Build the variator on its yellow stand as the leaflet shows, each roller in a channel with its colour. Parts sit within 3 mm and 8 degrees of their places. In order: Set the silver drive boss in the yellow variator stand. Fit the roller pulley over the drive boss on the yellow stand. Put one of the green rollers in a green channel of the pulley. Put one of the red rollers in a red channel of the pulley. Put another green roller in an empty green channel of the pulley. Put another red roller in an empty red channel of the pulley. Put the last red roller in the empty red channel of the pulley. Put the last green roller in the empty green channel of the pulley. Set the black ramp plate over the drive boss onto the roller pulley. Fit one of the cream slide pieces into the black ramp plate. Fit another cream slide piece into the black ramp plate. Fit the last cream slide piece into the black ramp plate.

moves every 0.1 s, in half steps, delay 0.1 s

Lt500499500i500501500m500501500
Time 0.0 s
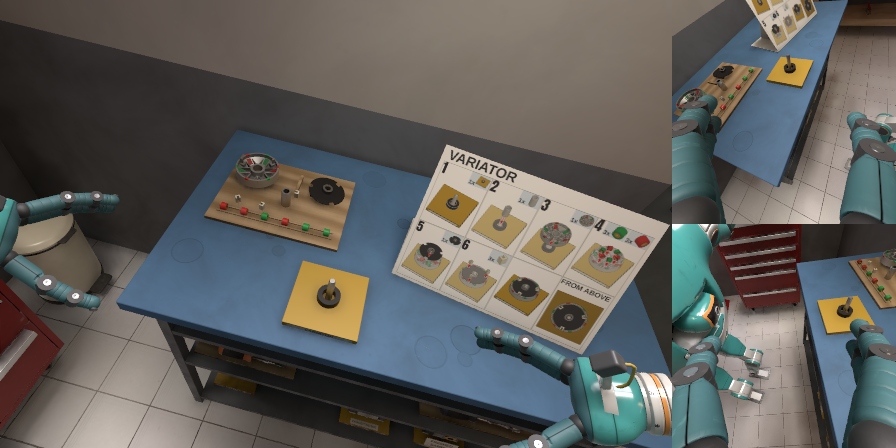C549 R565614283416551520526505597126t500425646i512574647m488574647e633631216 L436614326584550523514521403126t500575645i512426647m488426647e371636259

L500492500t500491500i500509500m500509500
L500482500t500488500i500512500m500512500
L500482500t500489500i500511500m500511500
Lt500491500i500511500m500511500
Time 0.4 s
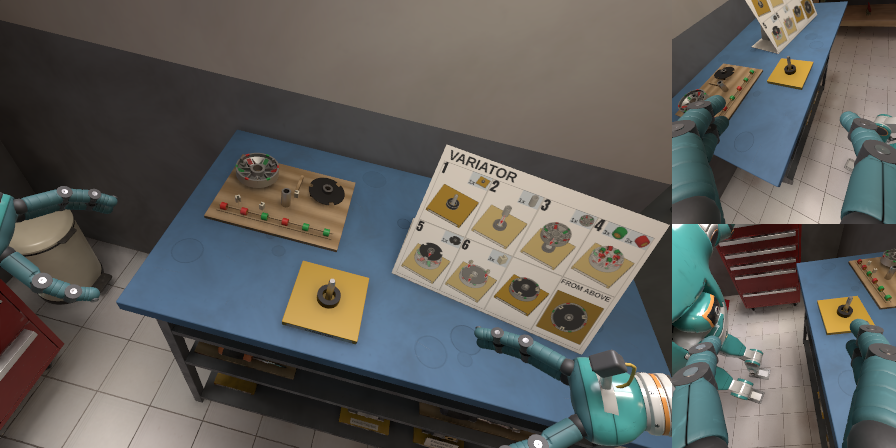C549 R565614283416551520526505597126t500425646i512574647m488574647e633631216 L436611326584550523514521403113t500566646i512436647m488436647e371635260

Lt500493500i500511500m500511500
L500500500t500494500i500511500m500511500
Lt500494500i500511500m500511500
R500494500 L500494500t500494500i500511500m500511500e504506509
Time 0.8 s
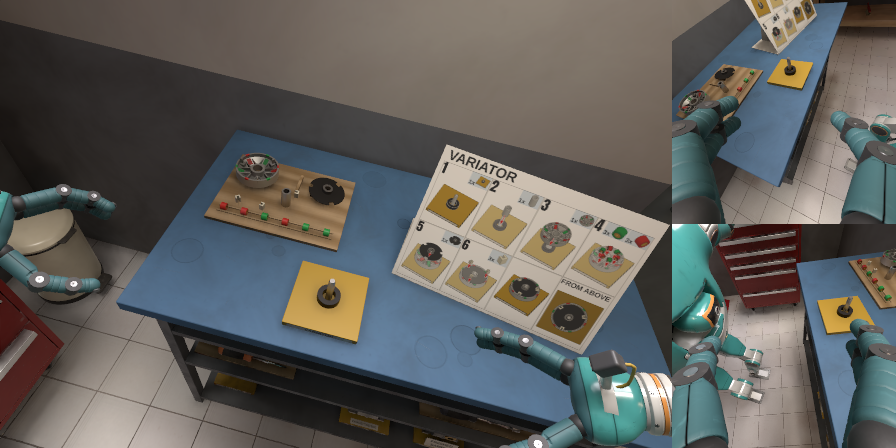C549 R565614283416551520526505597126t500425646i512574647m488574647e633631216 L436611326584550523514520403092t500557646i512448647m488448647e371634261

R499480498e496484501 L499482498t500493500i500511500m500511500e511514526
R499462498502500499500e492466498 L499466498502500499500t500492500i500511500m500511500e517508536
R499448498e490452497 L498452499t500491500i500512500m500512500e518494538
R499440498502500499500e488444499 L498442499502500499500t500491500i500510500m500510500e518480540
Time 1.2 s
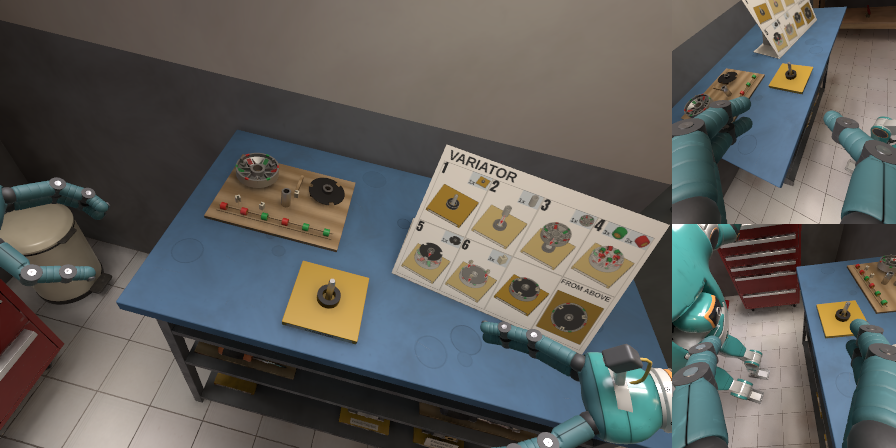C549 R565608282416551520526504597126t500425646i512574647m488574647e632627216 L435605326584549523514522403071t500549646i512460647m488460647e373636266

R499444498e487446496 L499444498t500491500i500505500m500505500e516474533
R500452500e486448492 L499452498t500491500i500504500m500504500e513470522
R498458499e484452489 L500456500t500497500i500501500m500501500e510468515
R500462500e482456489 L502462501t500495499i500507499m500507499e509470513
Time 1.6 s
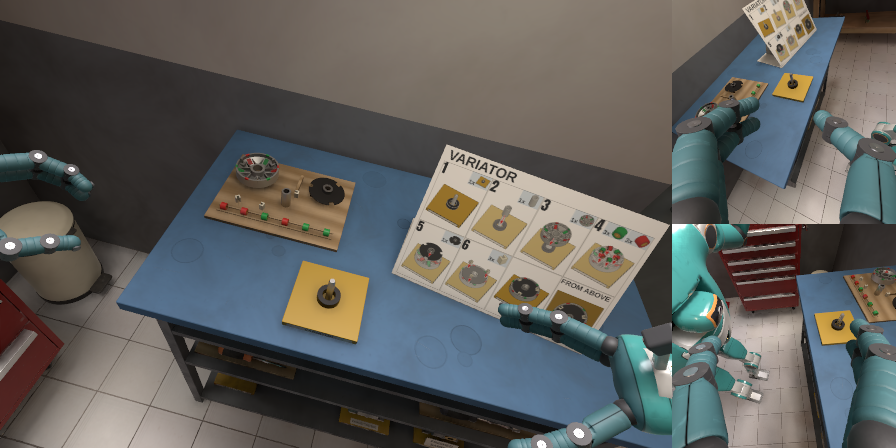C549 R565595282417551521526503597126t500425646i512574647m488574647e629615215 L435592325585548523514522404054t500539646i512468647m488468647e376630273

R501472502e478462490 L501470502t500487497i500512497m500512497e511474511
R503486505498500501500e473470486 L503482505498500501500t500495500i500500499m500500499e511480505
R503502505496500501500e479488492 L504498507496500501500t500497500i500496500m500496500e511490505
R503512505496500501500 Lt500502501e507500504
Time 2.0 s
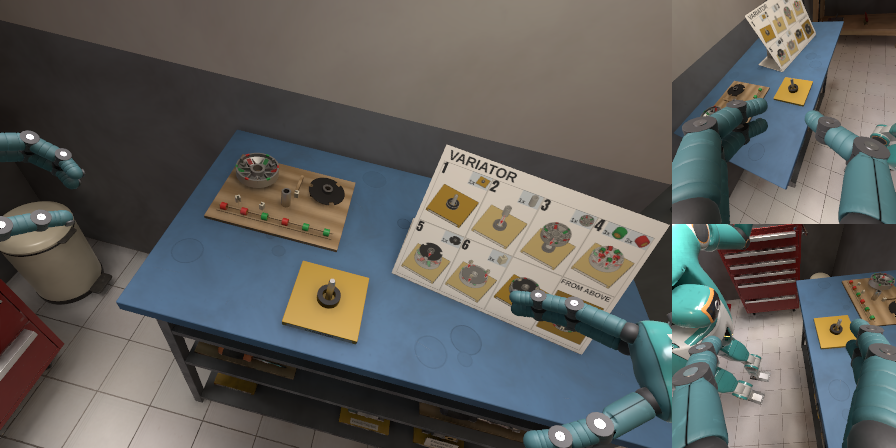C549 R565589282416551520525504597126t500425646i512574647m488574647e624606213 L435586326584548523514522403039t500531645i512474645m488474645e378624275

Li500497501m500497501
hold
hold
hold
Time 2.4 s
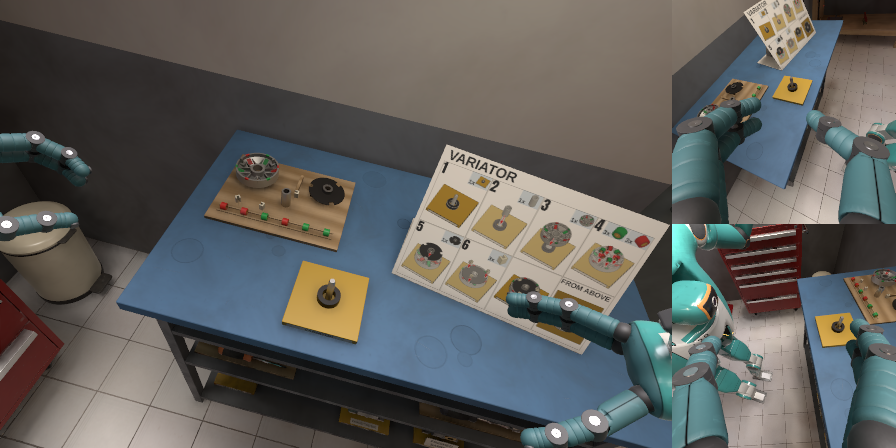C549 R565592283416551519525506597126t500425646i512574647m488574647e623607213 L436588326584549522514520403045t500532645i512469646m488469646e379624276

L500498500 B500502498
B499505493
B499510488
R496498499 L496500501500500500500 B499514483
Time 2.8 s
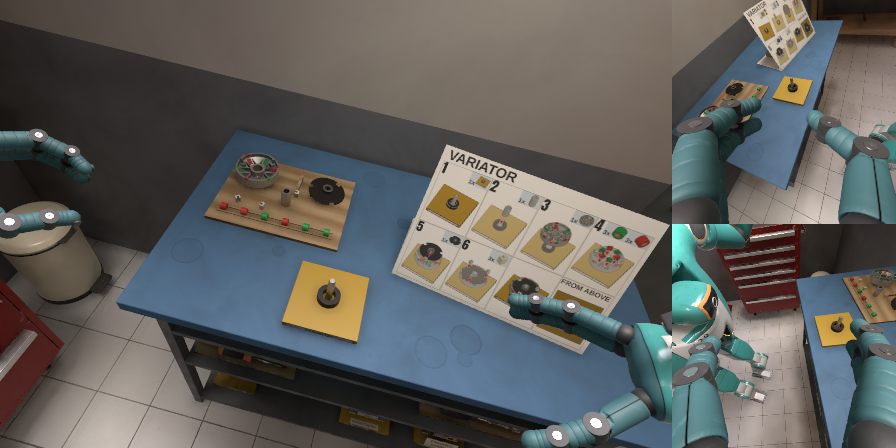C549 R565591282416551520527505596126t500425646i512574647m488574647e622607212 L436588328584549521512521403045t500532645i512469647m488469647e379624277

B498518479
B498521474
B498525470
B497528466
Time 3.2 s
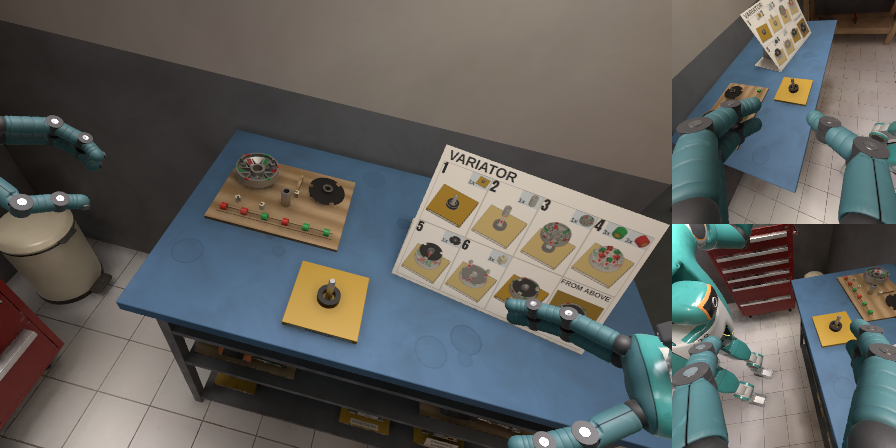C549 R562591281418551526533505594126t500425646i512574647m488574647e615607207 L437588335586549515506520402045t500532645i512469647m488469647e377624287

B497530463
L498500499 B497532461
B497535458
B497537456
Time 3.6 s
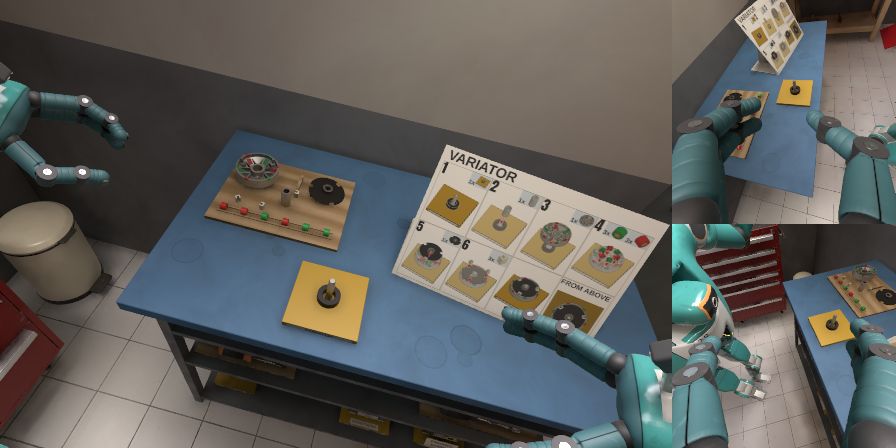C549 R558591278421551536544505590126t500425646i512574647m488574647e603607199 L440588346587550505494521402045t500532645i512469647m488469647e375624305

B498537455
B498538454
B497538454
B497537454
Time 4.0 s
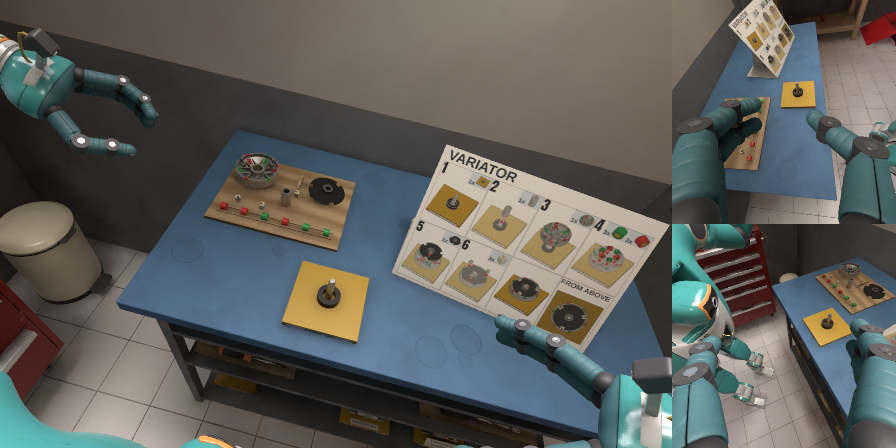C549 R552591276427551546556505583126t500425646i512574647m488574647e586607192 L445588361587549493481520404045t500532645i512469647m488469647e375624329

B497536455
B497535457
B497534459
B498532462
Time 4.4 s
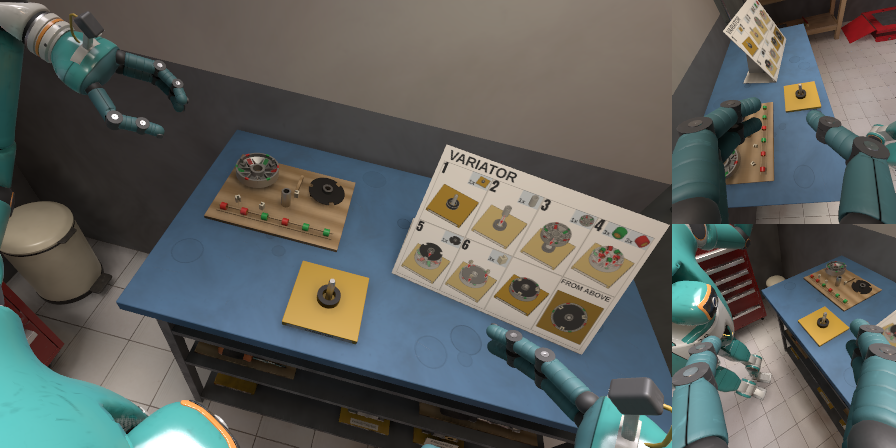C549 R547591275434551556567505574126t500425646i512574647m488574647e569607187 L452588373585549481468520408045t500532645i512469647m488469647e378624351

B498529465
B498526469
B498522473
B498519476
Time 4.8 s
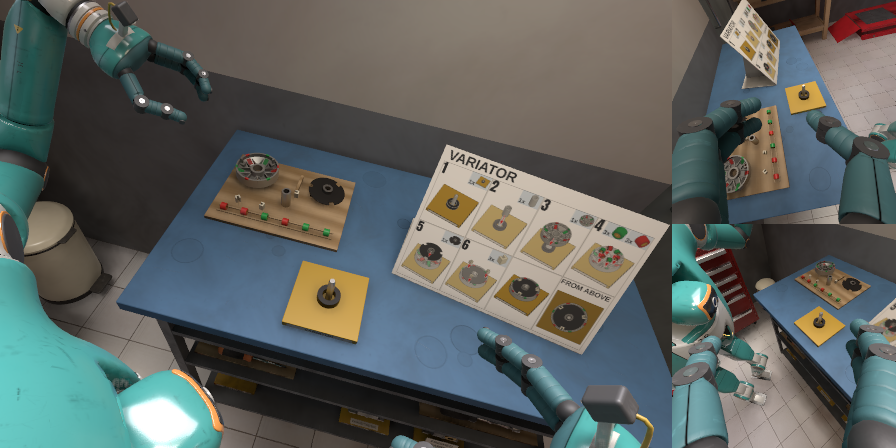C549 R542591275440551562574505567126t500425646i512574647m488574647e554607185 L458588382583549473459520411045t500532645i512469647m488469647e383624369

B498516481
B498512486
B499507491
hold
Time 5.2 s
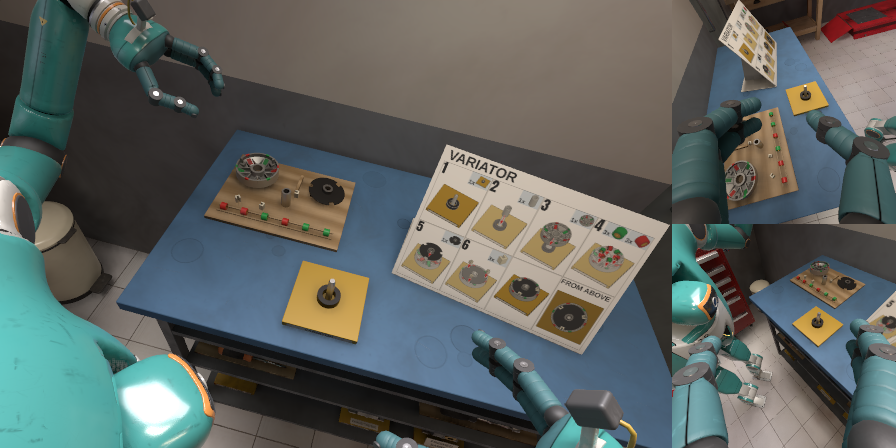C549 R540591275444551565578505563126t500425646i512574647m488574647e546607184 L461588387581549468454520414045t500532645i512469647m488469647e386624378

hold
hold
R500500500
hold
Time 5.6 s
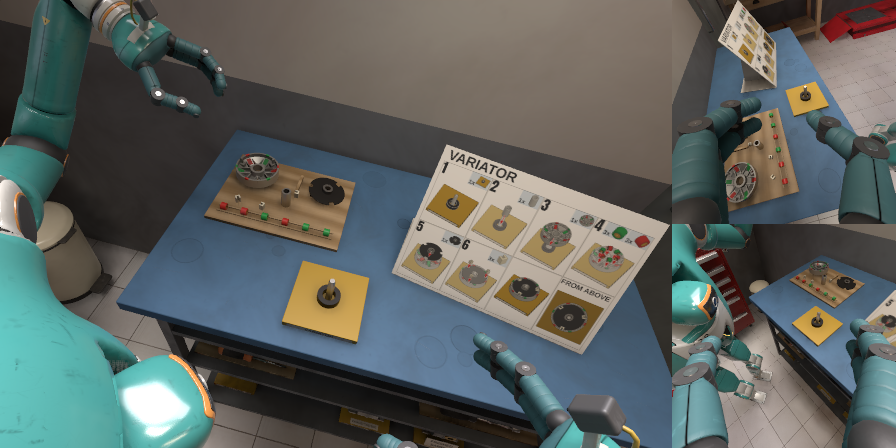C549 R540591274444551565578505563126t500425646i512574647m488574647e546607184 L462588386581549468454521414045t500532645i512469647m488469647e386624379

hold
hold
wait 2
L504502499498500501500
L511502497497500503500
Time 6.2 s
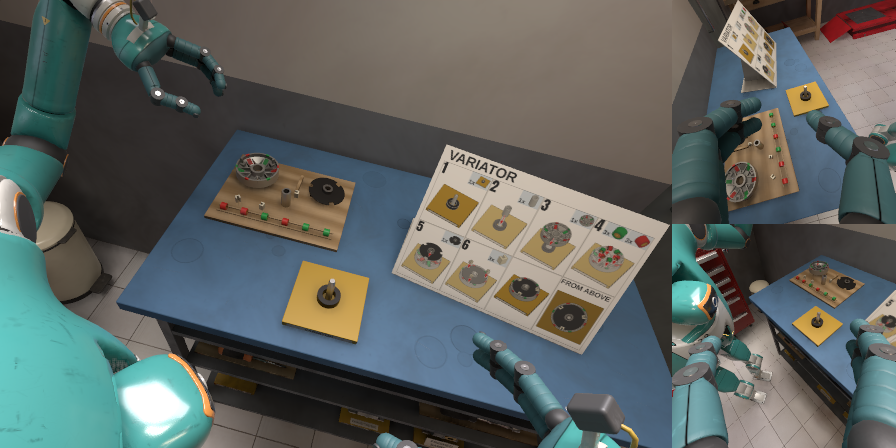C549 R540591275444551565578505563126t500425646i512574647m488574647e546607184 L462588386581549468454520414045t500532645i512469647m488469647e386624379

L519502497495500505500
L524504496495500505500e516498509
L531508494492498506500e523502508
L536510491489498509500e522496510
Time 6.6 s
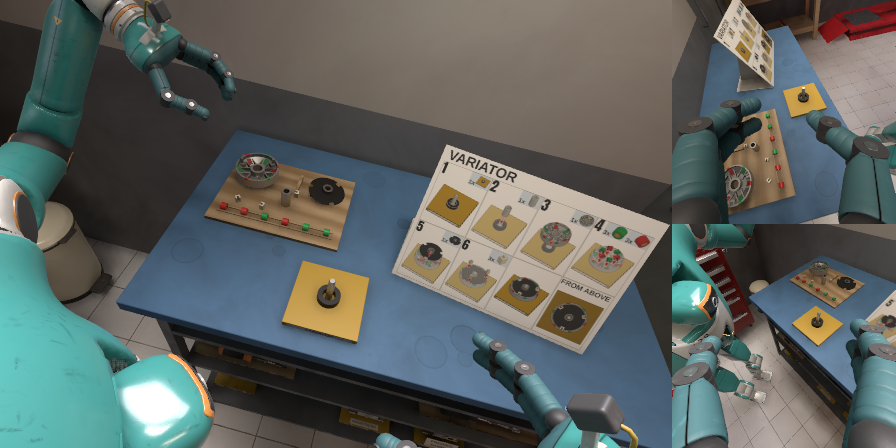C549 R540591275444551565578505563126t500425646i512574647m488574647e546607184 L466589385579551466453515413045t500532645i512469647m488469647e388623380

L540508490489498511500e523490513
L547512488488498513500e527488516
L550514485487496515500e529488516
L554516484487494517500e533488515
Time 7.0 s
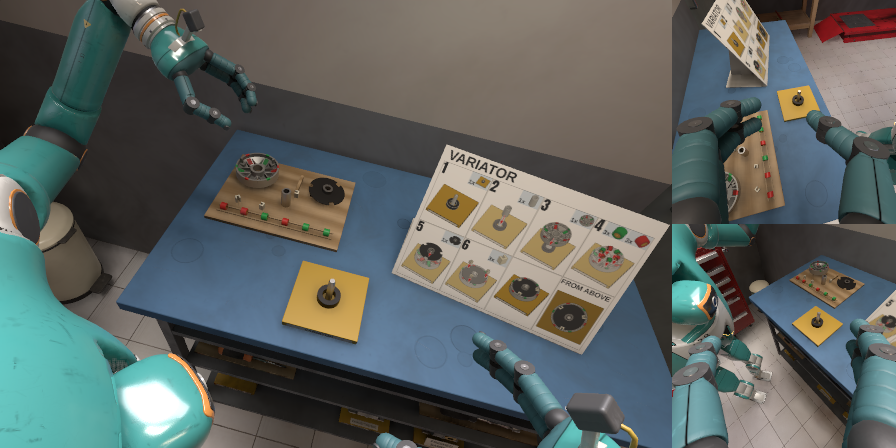C549 R540591275444551565578505563126t500425646i512574647m488574647e546607184 L476591383575555463454503411045t500532645i512469647m488469647e394621383

L557516481487494517500e533484515
L558520479486494519500e533480515
L558524477488492522500e533480515
L558524477490488522500e535478516
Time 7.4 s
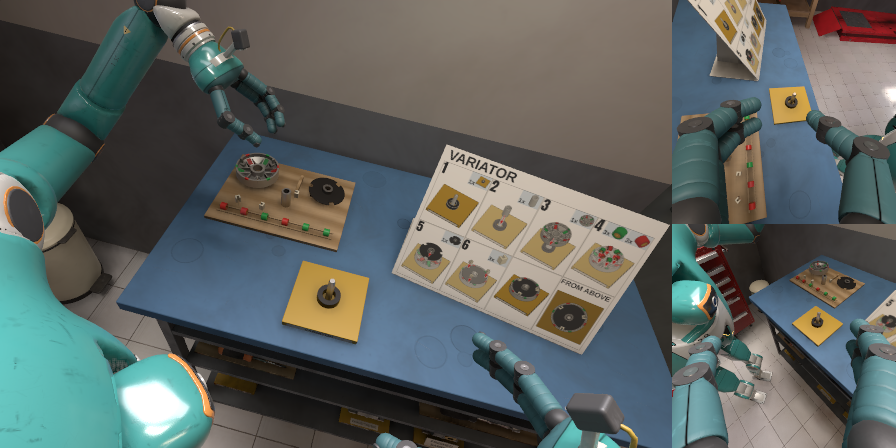C549 R540591275444551565578505563126t500425646i512574647m488574647e546607184 L488596378568562460459487410045t500532645i512469647m488469647e401618386

L556528476489486524500e536476514
L554532476489486524500e536474514
L553532475493484525500e534470513
L552540477494480528500e536468512
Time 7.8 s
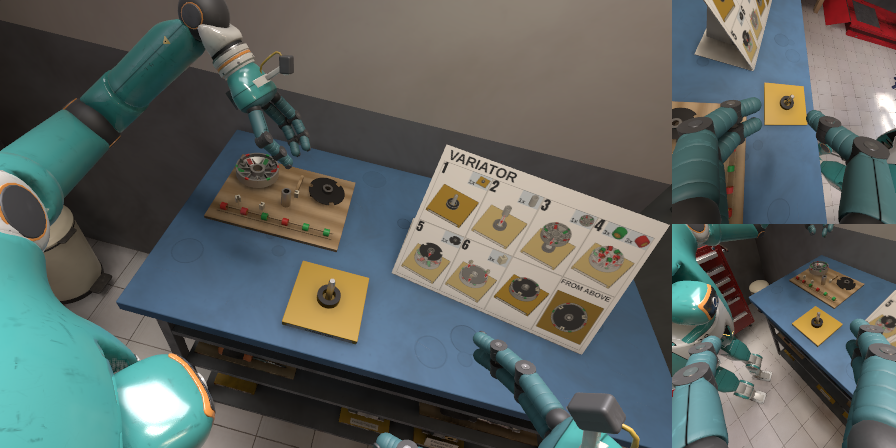C549 R540591275444551565578505563126t500425646i512574647m488574647e546607184 L500603373559571462473474407045t500532645i512469647m488469647e409612390

L547536482495478526500e532466511
L542540485497476526500e528466510
L536546489499474525500e527464507
L531544494502472523500e523462506
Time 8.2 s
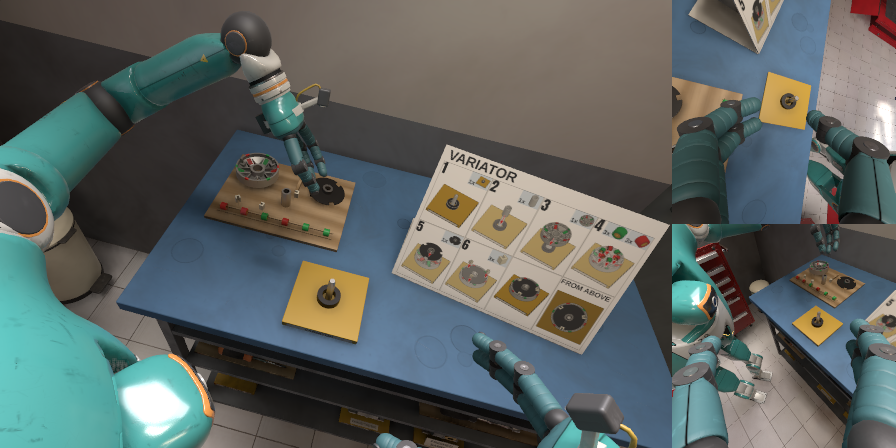C549 R540591275444551565578505563126t500425646i512574647m488574647e546607184 L510612370549582470496468405045t500532645i512469647m488469647e417605392

L525546501502470523500e521462506
L519548505502468521500e519462505
L515546513505468520500e515462504
L509546519507468519500e513462504
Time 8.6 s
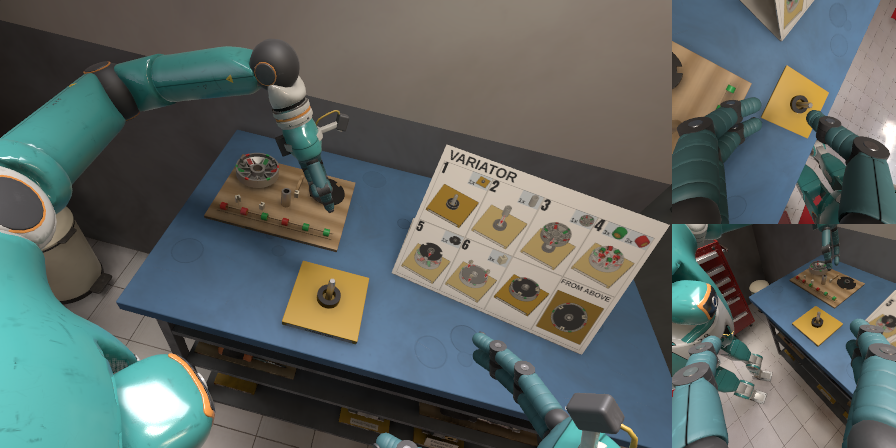C549 R540591275444551565578505563126t500425646i512574647m488574647e546607184 L514623371540590483523472407045t500532645i512469647m488469647e421596394

L504542524508464517500e512460501
L498542529508464515500e508462500
L495538534509464513500e506464500
L489538539508464510500e500468500
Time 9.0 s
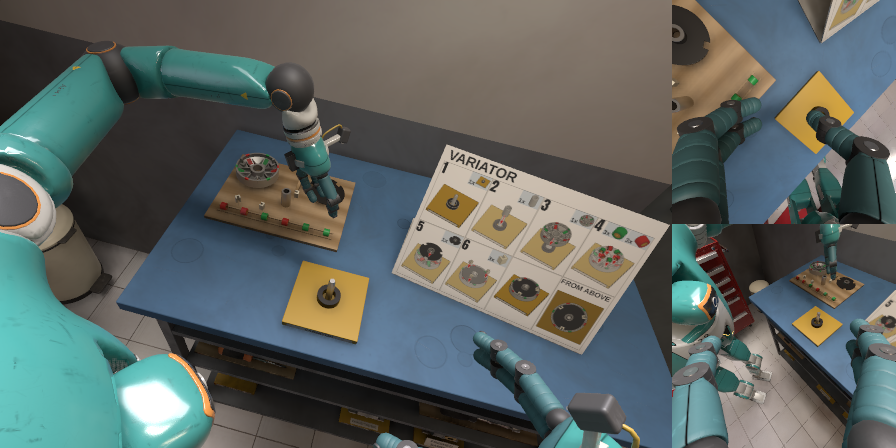C549 R540591274444551565578505563126t500425646i512574647m488574647e546606184 L514632378531595498550482415045t500532645i512469647m488469647e424588394

L486534542508466508500e498468499
L482530541510468507500e499468498
L480528542510468507500e499472498
L478524542509468505500e494476498
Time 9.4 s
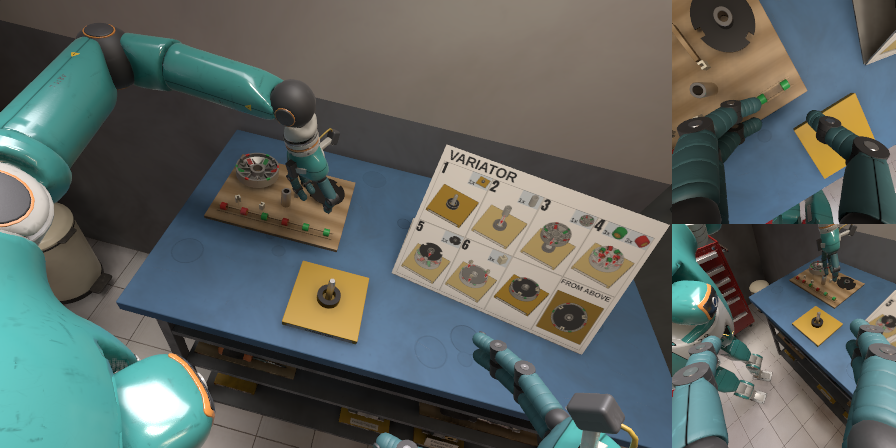C549 R540591275444551565578505563126t500425646i512574647m488574647e546607184 L511639387524596512571491431045t500532645i512469647m488469647e424581394

L476524543507470504500e494476498
L476520541508472502500e492476498
L475514539508474502500e492480498
L474514534508476502500e492484498
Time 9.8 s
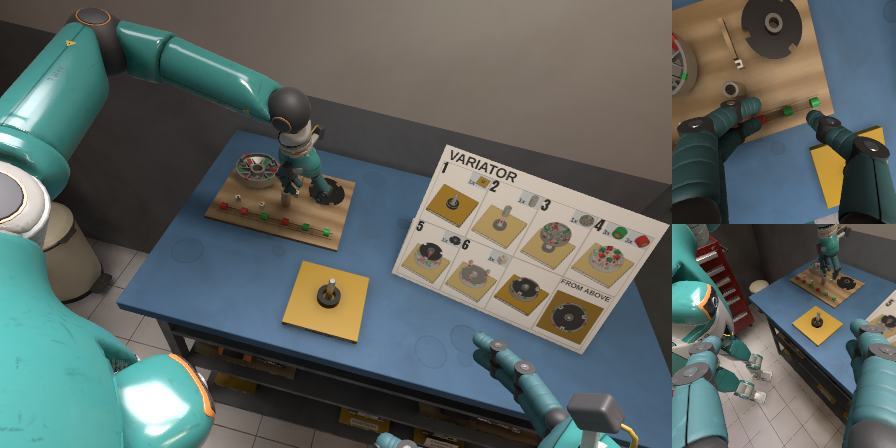C549 R540591275444551565578505563126t500425646i512574647m488574647e546607184 L505644397518596522586496448045t500532645i512469647m488469647e423576393

L476514533508478502500e492484498
L479510530506480500500e497486497
L481510524504484501500e494490498
L482508520504486501500e494492498
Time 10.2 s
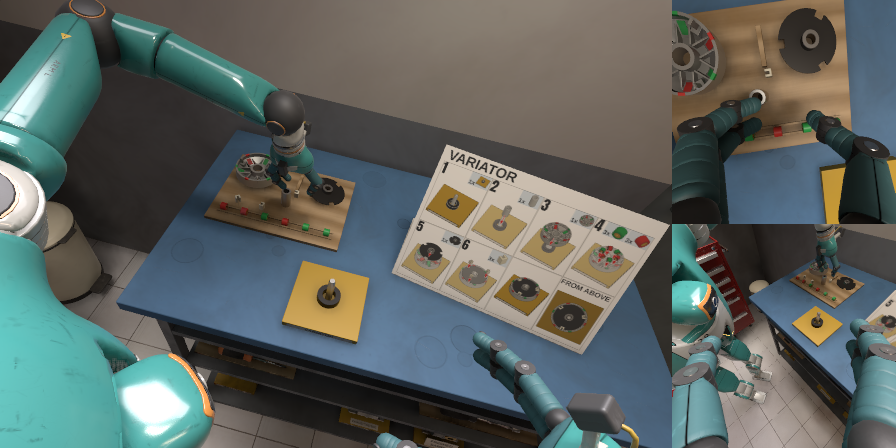C549 R540591275444551565578505563126t500425646i512574647m488574647e546607184 L500646404513595529593499463045t500532645i512469647m488469647e421572393

L485506517504488499500e496496499
L490504514502492499500e496494499
L492506508502496501500
L496498505502498501500
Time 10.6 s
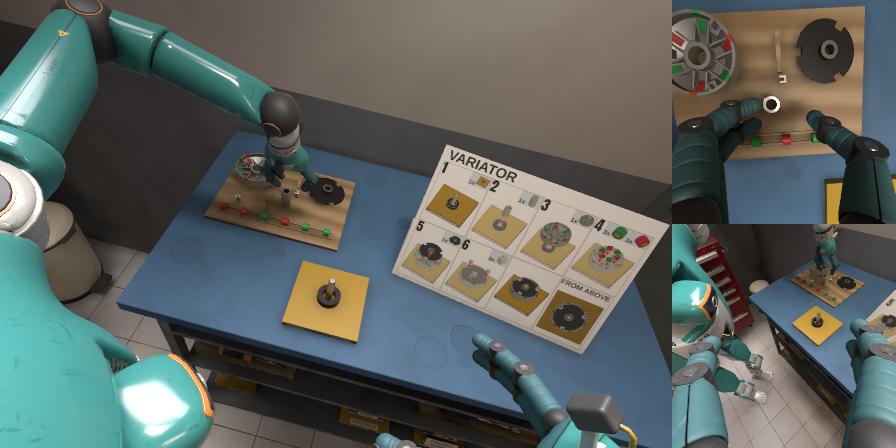C549 R540591275444551565578505563126t500425646i512574647m488574647e546607184 L497648407510594532595500470045t500532645i512469647m488469647e420571393

hold
hold
L493524509t500499500i500502500m500502500
L487548515t500495500i500505500m500505500
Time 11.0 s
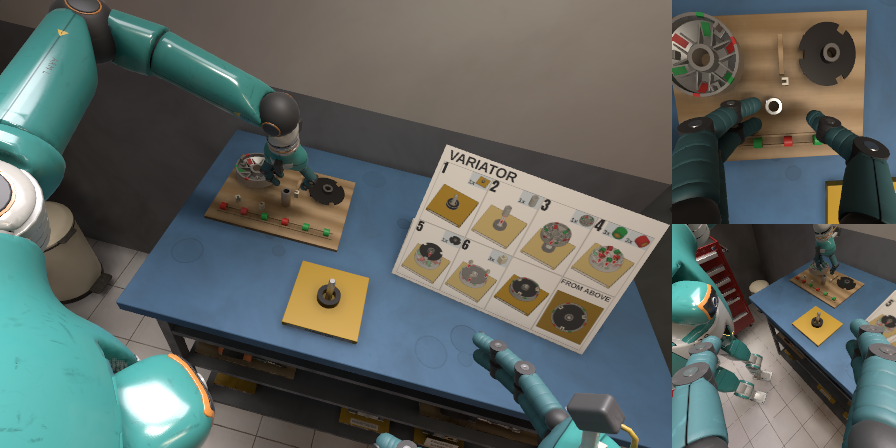C549 R540591274444551565578505563126t500425646i512574647m488574647e546607184 L496648408510594533595500470045t500532645i512469647m488469647e420571392

L489558511498500499500
L494554507t500495500i500505500m500505500
L498536501t500495500i500505500m500505500
L500516500t500495500i500505500m500505500
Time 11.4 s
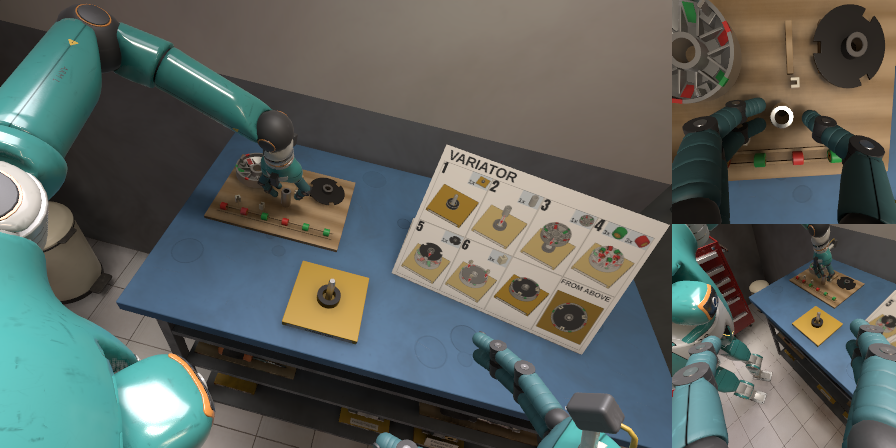C549 R540591275444551565578505563126t500425646i512574647m488574647e546607184 L494660411510594532596500470035t500527645i512474646m488474646e421575393

Lt500495500i500505500m500505500
Lt500495500i500505500m500505500
Lt500495500i500505500m500505500
Lt500495500i500505500m500505500
